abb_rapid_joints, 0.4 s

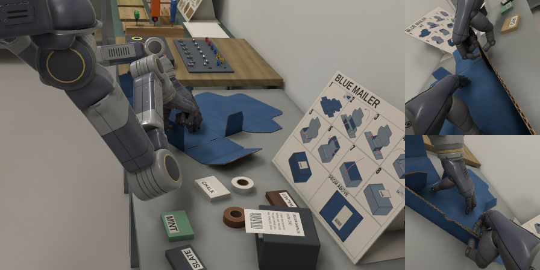R joints 32 34 -74 108 6 -90 49, 467 -72 47, 0 1 -100, 100 -1 0, 4, tips 17 32 106, 19 56 106, 6 47 65, -10 41 57, -21 40 52. L joints 16 49 -50 60 68 -75 -59, 550 25 11, 1 -2 -100, -13 99 -2, 96, tips 15 20 119, 21 -113 120, 4 -115 121, -12 -114 117, -28 -111 98. Torso joints 552. Base. Camera -313 -978 649, 62 64 -45, 74 -67 7
T_ROB_R: MoveAbsJ [31.9,33.8,-73.5,107.5,6.2,-90.1,48.9], vmax, fine, tool0;
T_ROB_R: g_MoveTo 3.9;
T_ROB_R: Set_thumb [17.2,32.5,106.0];
T_ROB_R: Set_index [19.3,56.1,105.5];
T_ROB_R: Set_middle [6.1,46.6,65.4];
T_ROB_R: Set_ring [-9.7,41.0,57.1];
T_ROB_R: Set_little [-21.4,40.4,51.8];
T_ROB_L: MoveAbsJ [15.9,49.5,-49.8,60.4,68.0,-75.0,-59.3], vmax, fine, tool0;
T_ROB_L: g_MoveTo 96.0;
T_ROB_L: Set_thumb [14.5,19.7,118.6];
T_ROB_L: Set_index [21.0,-113.4,120.1];
T_ROB_L: Set_middle [4.1,-114.5,120.7];
T_ROB_L: Set_ring [-12.3,-114.4,117.4];
T_ROB_L: Set_little [-28.2,-111.1,97.5];
Set_torso [551.7];
Set_base [0.0,0.0,0.0];

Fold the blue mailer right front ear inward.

T_ROB_R: MoveAbsJ [31.7,33.9,-73.4,107.3,6.2,-90.1,48.9], vmax, fine, tool0;
T_ROB_R: g_MoveTo 5.7;
T_ROB_R: Set_thumb [17.7,31.9,106.3];
T_ROB_R: Set_index [17.7,62.1,108.1];
T_ROB_R: Set_middle [6.1,43.5,71.6];
T_ROB_R: Set_ring [-10.2,41.1,62.9];
T_ROB_R: Set_little [-21.7,40.0,56.7];
T_ROB_L: MoveAbsJ [15.2,49.5,-50.3,59.0,67.3,-74.9,-59.2], vmax, fine, tool0;
T_ROB_L: Set_thumb [15.2,15.4,119.7];
T_ROB_L: Set_index [21.1,-113.4,119.9];
T_ROB_L: Set_middle [3.6,-107.6,123.2];
T_ROB_L: Set_ring [-12.4,-114.3,117.4];
T_ROB_L: Set_little [-28.0,-111.3,97.7];
Set_base [0.0,0.1,0.0];
